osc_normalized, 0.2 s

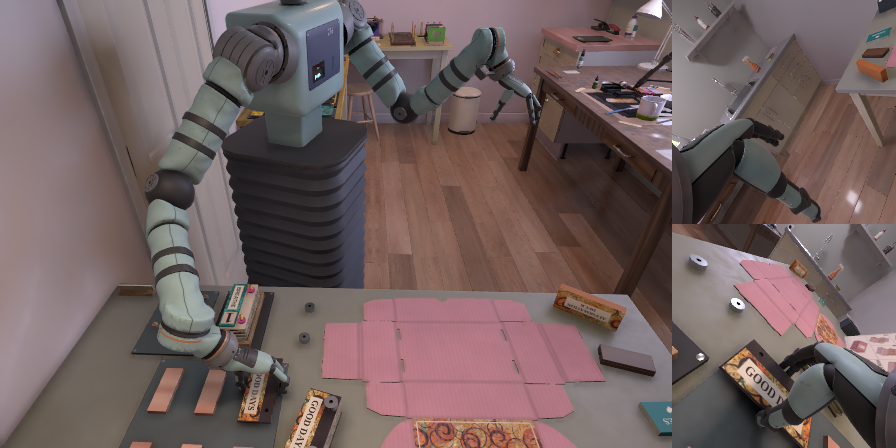R 201 -607 842, 0 0 -100, 94 35 0, 58, tips 13 3 105, 20 75 106, 5 73 105. L 525 183 1116, 0 0 -100, -100 0 0, 81, tips 13 10 103, 18 -89 104, 3 -90 105. Base. Camera 525 -971 1519, -34 75 -57, 92 40 -3

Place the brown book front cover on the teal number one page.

[0.000, 0.000, 0.000, 0.000, 0.000, 0.000, -0.32, 0.001, 0.011, 0.000, 0.006, 0.000, 0.000, 0.000, -0.013, 0.000, 0.000, 0.000, 0.000, 0.000, 0.000, 0.000, -1.00, 0.000, 0.000, 0.000, 0.000, 0.000, 0.000, 0.000, 0.000, 0.000, 0.000, 0.000, 0.000]
